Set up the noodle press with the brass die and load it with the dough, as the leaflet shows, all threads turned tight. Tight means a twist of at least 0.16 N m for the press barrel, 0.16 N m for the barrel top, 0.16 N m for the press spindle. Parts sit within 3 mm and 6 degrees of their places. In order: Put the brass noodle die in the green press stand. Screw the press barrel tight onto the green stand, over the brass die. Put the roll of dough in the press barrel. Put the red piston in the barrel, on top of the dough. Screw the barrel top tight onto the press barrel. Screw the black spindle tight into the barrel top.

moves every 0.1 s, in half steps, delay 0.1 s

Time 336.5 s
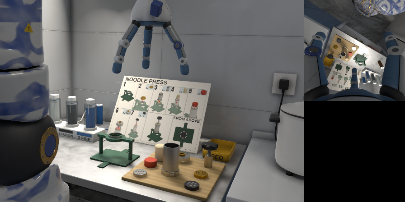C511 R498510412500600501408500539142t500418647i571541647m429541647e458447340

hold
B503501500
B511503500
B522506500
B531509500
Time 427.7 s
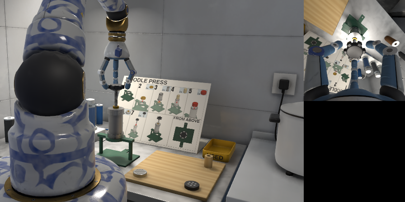C511 R468534503500600500405500531058t500463647i532519647m468518647e454454425

R500500500500504500500t500512500i490494500m511494500
R500500500500506500500t500502499i498498499m503498499
R500500500500518500500t500506498i492495497m508495497
R500500500500544500500t500511495i484491492m515491492
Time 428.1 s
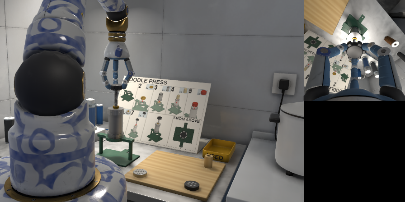C511 R468534503500600500406500534040t500472647i525514647m476514647e454455425

R500498500500574500500t500516494i479489490m520488490
R500498500500598500500e476506502
R500498500501606498500i480490491
R500498500501594498500i480491491m518488491
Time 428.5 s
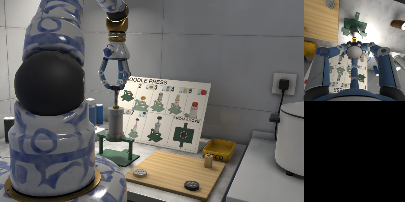C511 R468534503499600500433500574036t500474646i524512646m478513646e451455425

R498498499500566500500i479492491m516487491
R498498499500534500500i478494491
hold
Ri476495490m514485491
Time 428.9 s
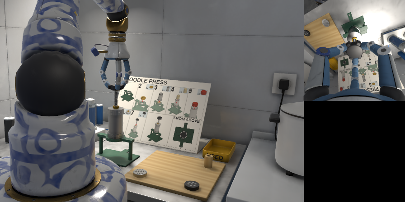C511 R468534503500600500477500597037t500473646i526510646m481515646e448456426

Rm513484491
R498498499500496500500t500509496i486496495m509491495
R498498499500484500500t500502499i497499499m502498499
R497498501500480500500t500499500i501500500m500501500
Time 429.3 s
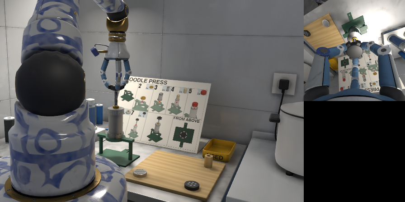C511 R468534503500600500474500597037t500473646i526511646m480515646e449456426

R498498499500488500500t500499500i502500500m500502500
R498492499t500498500i503500500m500502500
R498478499t500498500i503501500m499502500
R499460497t500492500i506504500m492504500
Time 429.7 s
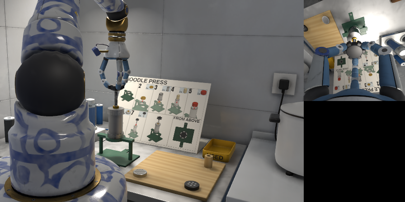C511 R468533503500600500466500594042t500471646i528512646m477516646e449455425

R500438491t500487500i509508500m485507499
R501426478t500483500i513511500m482507500
R498432455t500483500i514511500m483508500
R496448438m489505500
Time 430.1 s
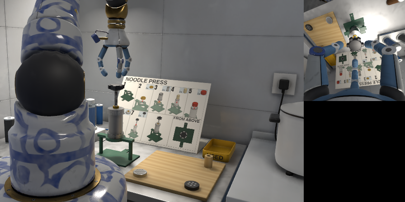C511 R468520499500600500466500594071t500456646i538520646m463523646e450450419

R494466437m494503500
R497482448i502502500
R499490465
R498494478
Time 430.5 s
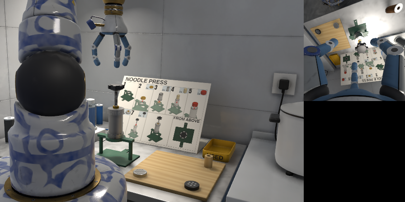C511 R467514488500600500466500594089t500447646i546526646m455527646e450443409

hold
hold
Rm499500500
hold
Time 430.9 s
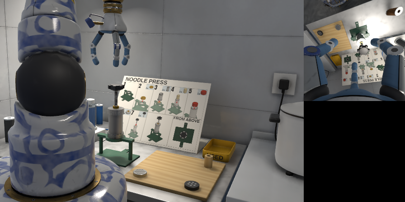C511 R467513485500600500466500594089t500447646i546526646m455527646e451442406

hold
hold
R500498500
R498498499
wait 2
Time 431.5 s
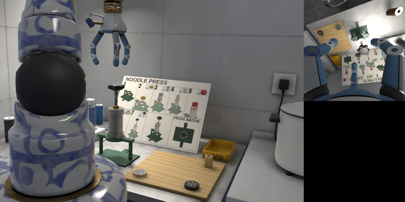C511 R467513485500600500466500594090t500447646i546526646m454527646e450442406

hold
hold
hold
hold
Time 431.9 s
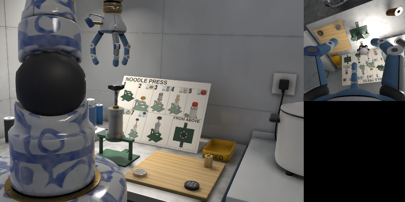C511 R467513485500600500466500594090t500447646i546526646m454527646e450442406

hold
hold
hold
hold
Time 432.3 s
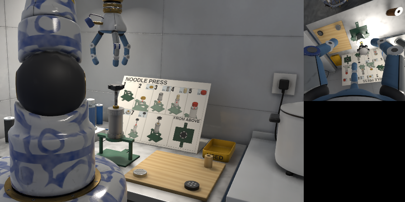C511 R467513485500600500466500594090t500447646i546526646m454527646e450442406

done
